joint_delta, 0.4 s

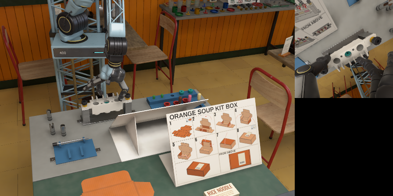R joints -55 31 -34 120 18 43 118, 520 214 953, -11 -13 -99, -31 -94 16, 79, tips 0 -52 176, 30 124 157, 0 50 178, -30 125 157. Torso joints 527. Base. Camera 1815 248 1786, -83 10 -55, 9 99 3

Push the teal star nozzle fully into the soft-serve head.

R469561465453528553645501t500499500i500500500m500501500r500499501 B500500500
